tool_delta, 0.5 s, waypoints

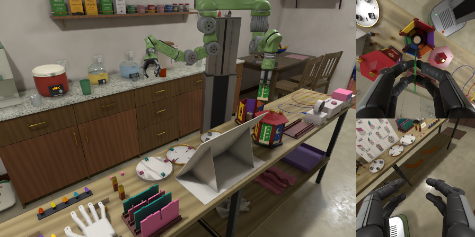R -177 425 1461, 5 71 -70, -98 15 9, 45, tips 18 -30 147, 18 30 147, -18 30 147, -18 -30 147. L 509 428 1272, 1 100 0, 41 0 91, 0, tips 18 6 146, 18 -7 146, -18 -7 146, -18 7 146. Base. Camera 709, 0 46 89, 100 0 0

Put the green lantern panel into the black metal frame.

R500500500500500500501t500499500i500500500m500500500r500500500 L551450505501496486500t500486493i500519490m500520490r500483491 B500500500
